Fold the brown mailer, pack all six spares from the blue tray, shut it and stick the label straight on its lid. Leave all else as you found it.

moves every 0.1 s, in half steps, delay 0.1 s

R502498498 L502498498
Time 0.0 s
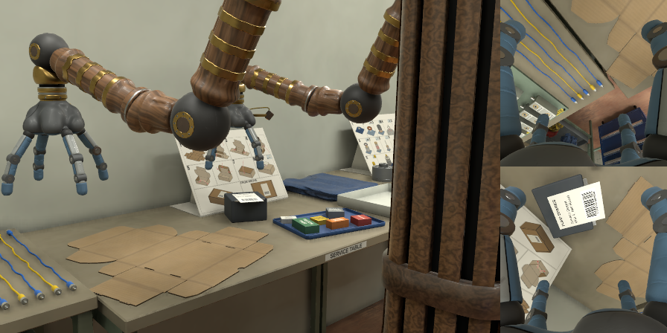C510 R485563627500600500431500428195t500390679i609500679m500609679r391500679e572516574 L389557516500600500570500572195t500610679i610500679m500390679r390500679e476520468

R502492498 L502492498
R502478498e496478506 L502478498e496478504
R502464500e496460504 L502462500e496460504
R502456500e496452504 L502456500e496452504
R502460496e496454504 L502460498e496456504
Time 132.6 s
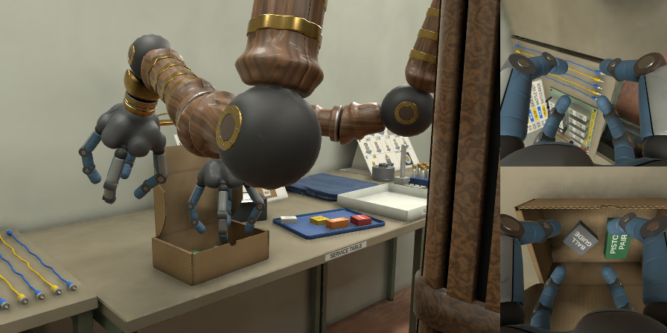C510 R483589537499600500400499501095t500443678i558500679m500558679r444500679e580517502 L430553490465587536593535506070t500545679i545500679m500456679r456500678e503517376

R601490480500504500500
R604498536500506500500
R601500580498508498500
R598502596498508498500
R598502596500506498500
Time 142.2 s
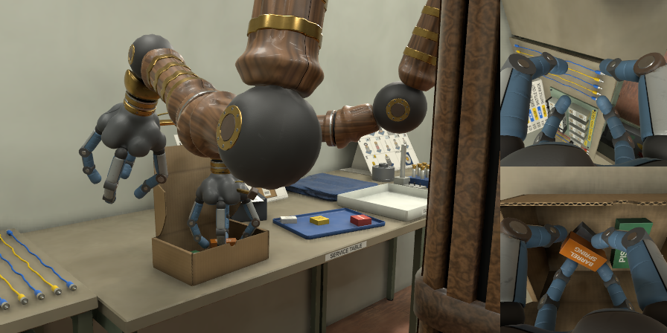C510 R480602541500600500400500502076t500452678i533500677m500547678r469500677e576515504 L430553490465587536593535506070t500545679i545500679m500456679r456500678e503517376

Rt500500501m500500501
Rt500503501m500497501
R504482500t500504500
R504444496r499500500
R517422481
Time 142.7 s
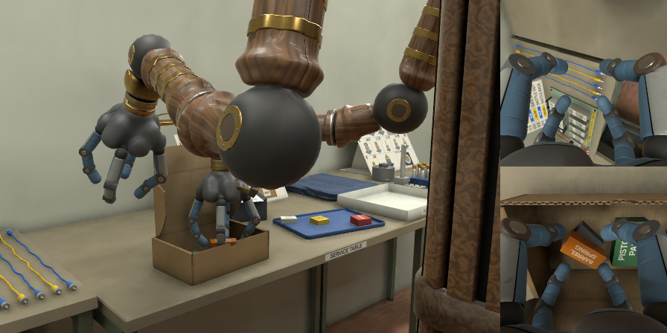C510 R480599541500600500400500502077t500452679i546500679m500548679r454500679e577516504 L430553491465587536593535506070t500545679i545500679m500456679r456500678e503517376

R545434451
R573458448
R597480490500502500500
R606494538500506498500
R602502572500508498500
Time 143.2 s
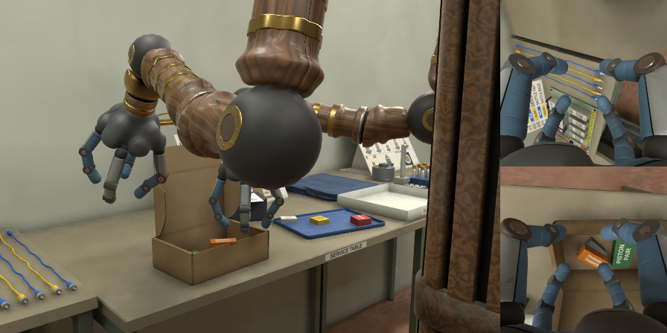C510 R497586535499600500400499503076t500453679i547500679m500548679r453500679e592520495 L430553490465587536593535506070t500545679i545500679m500456679r456500678e503517376

R597502588500508498500
R597500592500506498500
R597500590
R597500588500494498500
R597500588500486498500
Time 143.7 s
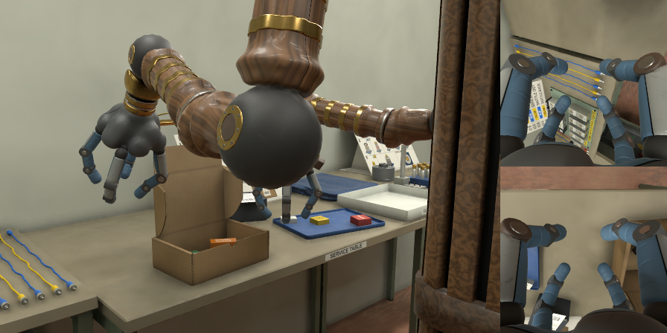C510 R524586559500600500400500507076t500453679i547500679m500548679r453500679e602522491 L430553491465587536593535506070t500545679i545500679m500456679r456500678e503517377

R595502588502484498500
R595502588502482500500
R595502590502482500500
R597502590502482498500
R597502588502482498500
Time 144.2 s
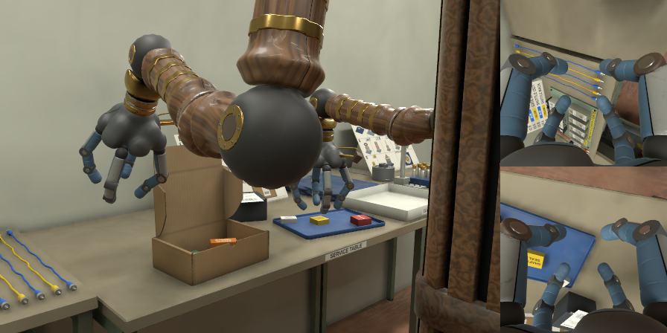C510 R549587584499600500400499490076t500453679i547500679m500548679r453500679e604521494 L430553491465587536593535506070t500545679i545500679m500456679r456500678e503517376

R595500588502482498500
R595500588500482498500
R595502588502482498500
R593506588502484498500
R580518575502486498500
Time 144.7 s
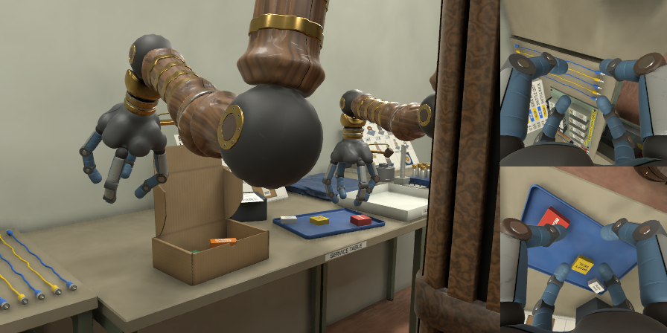C510 R576588608500600499404499473076t500453679i547500679m500548679r453500679e601520506 L430553491465587536593535506070t500545679i545500679m500456679r456500678e503517376

R549546543502490498500
R521558515
R506534502
hold
hold
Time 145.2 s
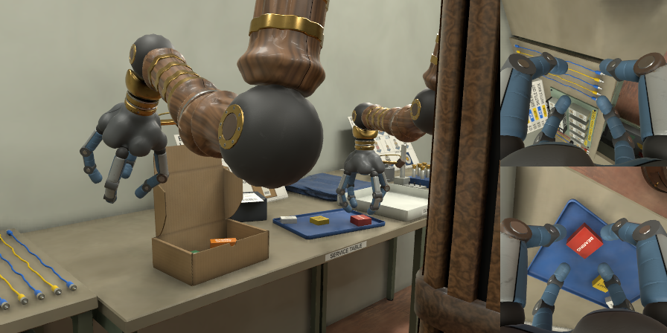C510 R585598617500600499406500467076t500453679i547500679m500548679r453500679e600517515 L430553491465587536593535506070t500545679i545500679m500456679r456500678e503517376

hold
hold
hold
R498500498
hold
R498498498
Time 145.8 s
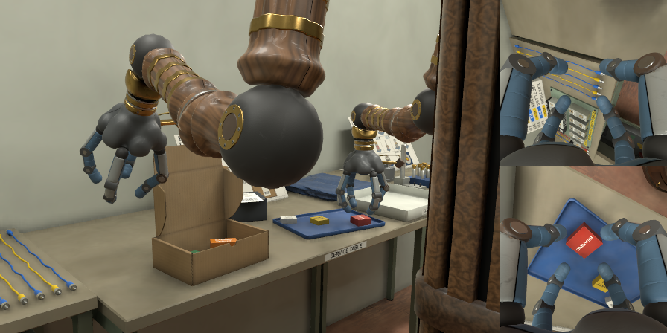C510 R585598617500600500405500467076t500453679i547500679m500548679r453500679e600518514 L430553491465587536593535506070t500545679i545500679m500456679r456500678e503517376

hold
hold
R500506500t500502500i498500500m500497500r501500500
R500512500t500507500i493500500m500492500r507500500
R502514498t500512500i488500500m500487500r512500500
R502514498t500512500i488500500m500487499r512500500
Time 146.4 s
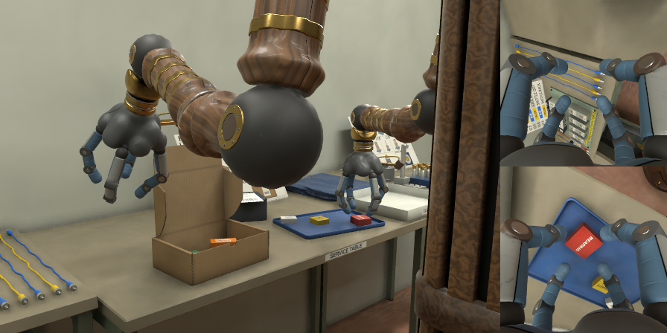C510 R584599617500600500405500467070t500455679i544500679m500545679r455500679e600517515 L430553491465587536593535506070t500545679i545500679m500456679r456500678e503517376

R500514498500498502500t500512500i488500500m500486499r512500500
R500514500t500506500i495500500m500495500r505500500
R500520500t500507497i490500496m500490496r510500496
R500526498t500502500i497500500m500498500r502500500
R500522498t500499500i500499500m500500501
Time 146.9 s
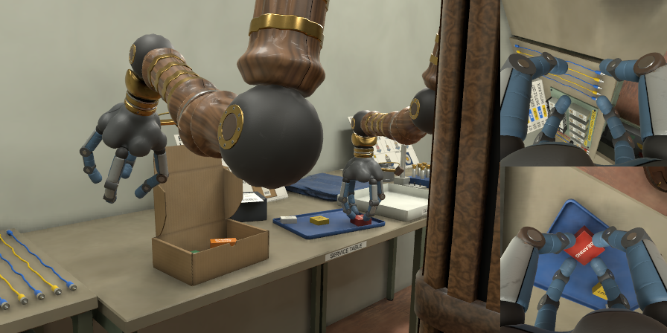C510 R584604617500600499406499467039t500471678i530500678m500529678r470500678e600517516 L430553491465587536593535506070t500545679i545500679m500456679r456500678e503517376

R500522498t500504499i493500498m500494498r506500498
R502524498
R502524498r506500497
hold
hold
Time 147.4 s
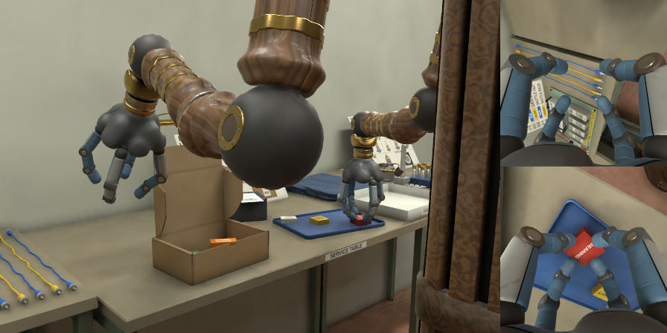C510 R584604618500600500406500467039t500471678i530500678m500529677r471500678e599517517 L430553490465587536593535506070t500545679i545500679m500456679r456500678e503517377

hold
R502518496
R502490496
R502454498
R500426498502500500500t500504499m500495499
R500420496t500503499i496500498m500496499r503500499
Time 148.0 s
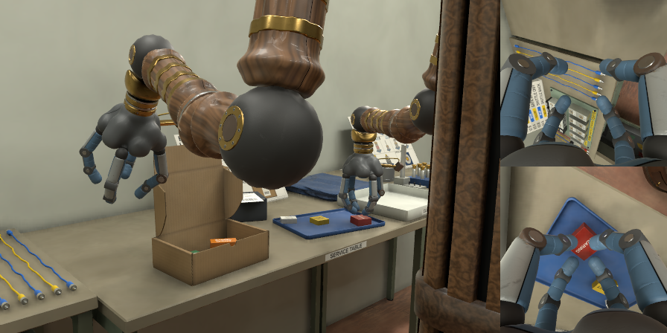C510 R584598618500600500406500467030t500474677i524500676m500524676r476500676e600518515 L430553491465587535593535506070t500545679i545500679m500456679r456500678e503517377

R502450494t500503499i496500499m500496499r504500499
Rt500499502i502500503m500503503r498500503
Rt500504498i495500498m500495498r504500498
R500498500t500498502i504500503m500504503r497500503
Ri503500502
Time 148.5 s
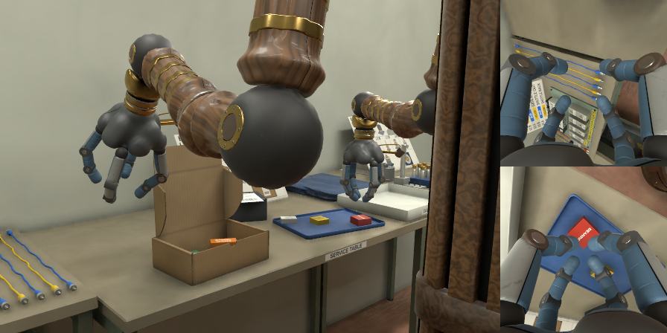C510 R584590617500600500406500467023t500478677i521500676m500521676r479500676e600518514 L430553491465587536593535506070t500545679i545500679m500456679r456500678e503517376

hold
Rt500497501i504500501m500504501r497500501
R500508498500504500500t500492500i508500500m500508500r492500500
R500520498500508500500t500487500i513500500m500513500r487500500
R502526498500510500500
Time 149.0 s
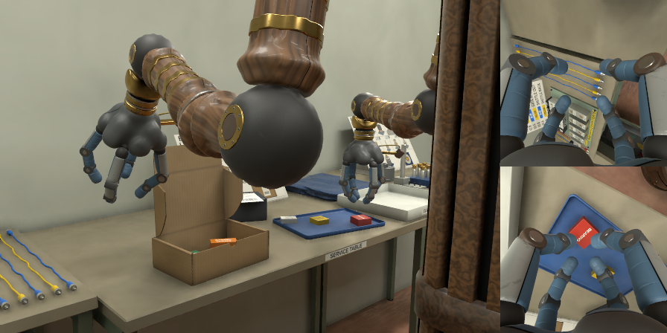C510 R584591617500600500405500469040t500470679i529500679m500529679r471500679e600518514 L430553491465587536593535506070t500545679i545500679m500456679r456500678e503517376

R502526498500510500500
R500526498502510500500r497500500
R500526498502510500500
R502522498500508500500
R502518500
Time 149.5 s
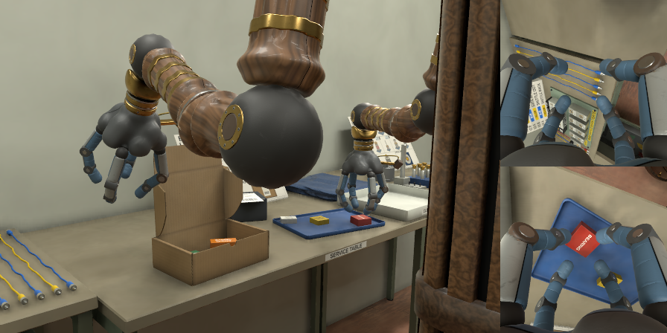C510 R584599617500600500403500478057t500461679i538500679m500538679r462500679e600518515 L430553491465587536593535506070t500545679i545500679m500456679r456500678e503517376

R500516498502504500500
R500516498
R500516498500502500500
R502516498
R502516498
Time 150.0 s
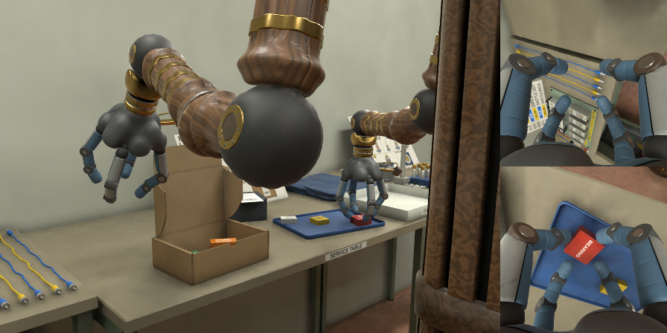C510 R584604617500600500402500481057t500461679i538500679m500538679r462500679e600517515 L430553491465587536593535506070t500545679i545500679m500456679r456500678e503517376

R500514500
R500510498
hold
hold
hold
R500502500t500502500i498500500m500498500r501500500
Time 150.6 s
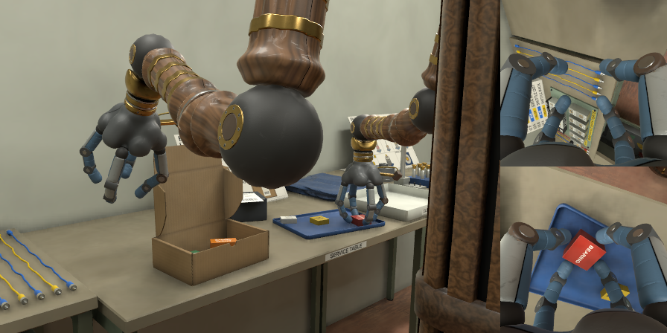C510 R584607617500600500402500481057t500461679i538500679m500538679r462500679e599517516 L430553491465587536593535506070t500545679i545500679m500456679r456500678e503517376

R500504500t500508500i493500500m500492500r507500500
R500504498t500512500i488500500m500488500r512500500
Rt500511500i488500500m500488500r512500500
R502502498t500502499i498500499m500497499r501500500
Rt500510494i485500492m500484492r513500493
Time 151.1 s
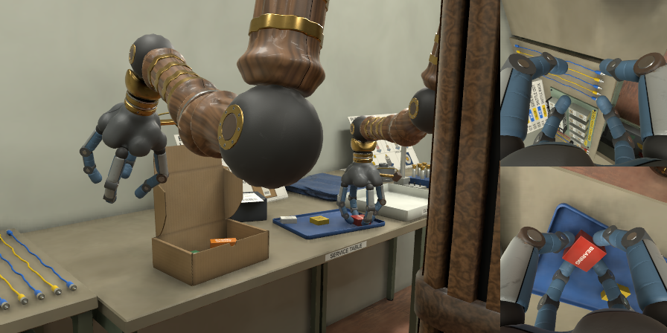C510 R584607618500600500402500481044t500469681i533500681m500532681r468500680e599517516 L430553491465587536593535506070t500545679i545500679m500456679r456500678e503517376

Rt500519489i473500484m500472483r525500485
R500502498t500525485i465500478m500464477r533500479
hold
Ri466499480m501465479
Rt500524487r532500481
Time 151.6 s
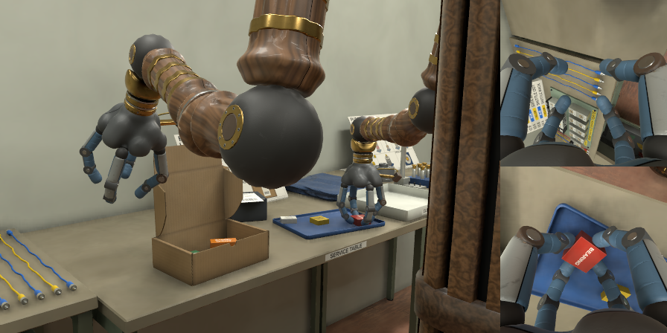C510 R584608618500600500402500480041t500470678i531501678m499531679r470500678e599517516 L430553491465587536593535506070t500545679i545500679m500456679r456500678e503517376

R502496498
R502488498
R500474498
R500454498
R500438498
R500432498
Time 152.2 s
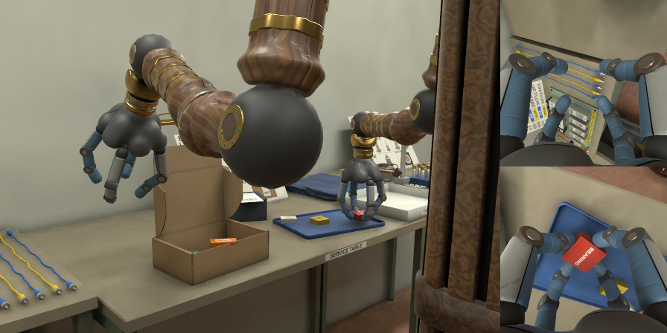C510 R584603617500600500402500481041t500470678i531500678m499531679r470500678e600517515 L430553491465587536593535506070t500545679i545500679m500456679r456500678e503517376

R500436498
R502460498
hold
hold
R500498500
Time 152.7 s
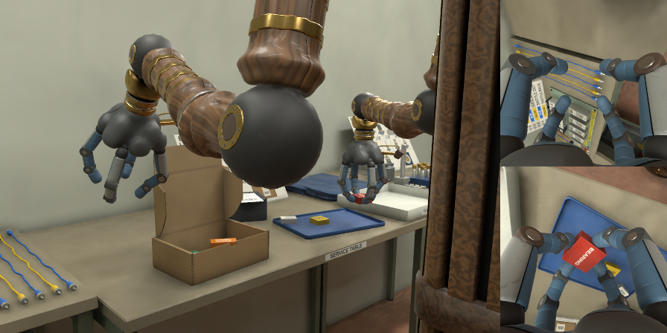C510 R584590617500600500402500481041t500470678i531500678m499531679r470500678e600518514 L430553491465587536593535506070t500545679i545500679m500456679r456500678e503517376

Rm502465479r532501481
hold
R477496477500504500500
R437494440500508500500
R409490412500510500500
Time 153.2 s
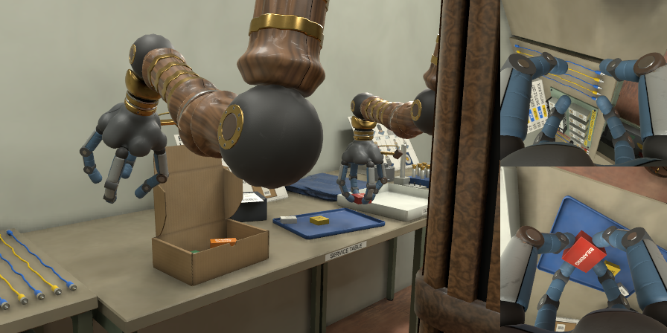C510 R582590616500600500402500482041t500470678i531500678m500531679r470500678e600518513 L430553491465587536593535506070t500545679i545500679m500456679r456500678e503517376

R402490404500512500500
R399492406500514502500
R401492408500514502500
R403492408498512502500
R401492408498512502500
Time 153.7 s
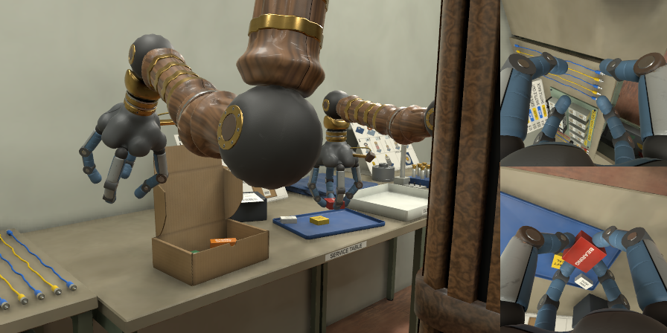C510 R556588591500600501400501494041t500470678i531500678m500531679r470500678e602521497 L430553490465587536593535506070t500545679i545500679m500456679r456500678e503517376

R401492408498512502500
R401492408500512502500i466498480m503465479
R403492406500512500500
R403492406498512500500
R403492408
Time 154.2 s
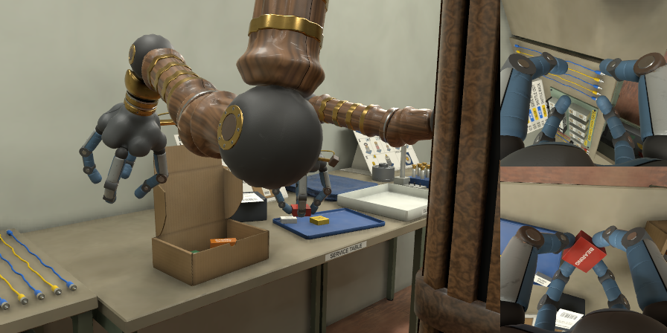C510 R529587566501600501400501505041t500470678i531500678m500531679r470500678e602522492 L430553491465587536593535506070t500545679i545500679m500456679r456500678e503517376

R403496408498500502500
R403498408498494502500
R405498408500492502500
R405498412500492502500
R403498422498492504500
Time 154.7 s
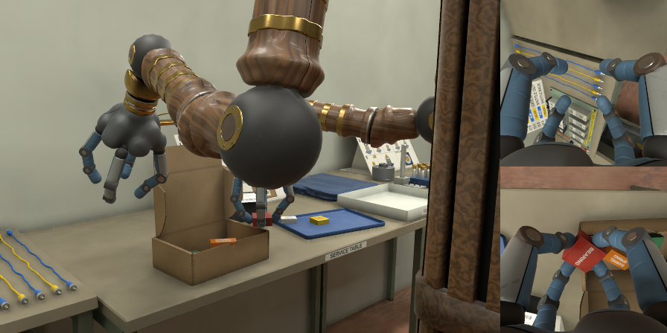C510 R502586541501600501400501505041t500470678i531500678m500531679r470500678e595521494 L430553491465587536593535506070t500545679i545500679m500456679r456500678e503517376

R401498444
R402500472498498502500
R406510490
R416526499
R440542500
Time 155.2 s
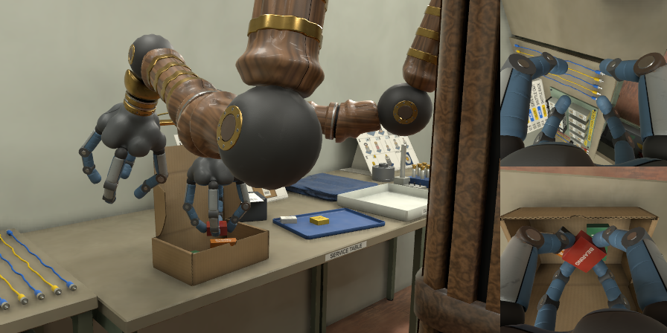C510 R475588527501600500400501502041t500470678i531500678m500531679r470500678e575515501 L430553490465587536593535506070t500545679i545500679m500456679r456500678e503517376

R472556502
R494556506
R502544504
R504528502
hold
